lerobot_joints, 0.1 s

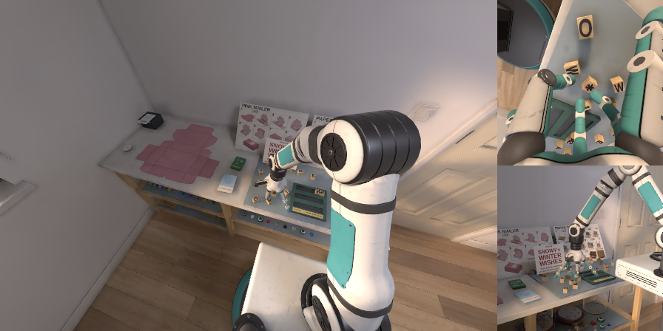R joints -29 28 120 -1 32 54, 452 215 73, 0 -1 -100, 92 -40 1, 35, tips 0 -26 146, 111 -36 131, 15 21 147, -15 21 146, -113 -37 129. Torso joints 688. Base. Camera 14 211 828, 59 19 -78, 30 -95 0
{"j1.pos": -29.1, "j2.pos": 27.9, "j3.pos": 120.1, "j4.pos": -1.4, "j5.pos": 32.1, "j6.pos": 53.6, "grip.pos": 22, "thumb_x.pos": 0.0, "thumb_y.pos": -25.7, "thumb_z.pos": 146.5, "index_x.pos": 111.1, "index_y.pos": -36.0, "index_z.pos": 130.9, "middle_x.pos": 15.0, "middle_y.pos": 20.9, "middle_z.pos": 146.8, "ring_x.pos": -15.1, "ring_y.pos": 20.9, "ring_z.pos": 146.4, "little_x.pos": -112.7, "little_y.pos": -36.6, "little_z.pos": 129.0, "t1.pos": 687.7, "forward.pos": 0.0, "left.pos": 0.0, "turn_left.pos": 0.0}

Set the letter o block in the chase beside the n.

{"j1.pos": -35.8, "j2.pos": 29.7, "j3.pos": 118.5, "j4.pos": -0.4, "j5.pos": 32.0, "j6.pos": 68.5, "grip.pos": 22, "thumb_x.pos": 0.0, "thumb_y.pos": -25.8, "thumb_z.pos": 146.5, "index_x.pos": 113.5, "index_y.pos": -37.2, "index_z.pos": 128.5, "middle_x.pos": 14.7, "middle_y.pos": 20.4, "middle_z.pos": 146.8, "ring_x.pos": -14.8, "ring_y.pos": 20.7, "ring_z.pos": 146.3, "little_x.pos": -112.8, "little_y.pos": -36.5, "little_z.pos": 128.9, "t1.pos": 687.7, "forward.pos": 0.0, "left.pos": 0.0, "turn_left.pos": 0.0}
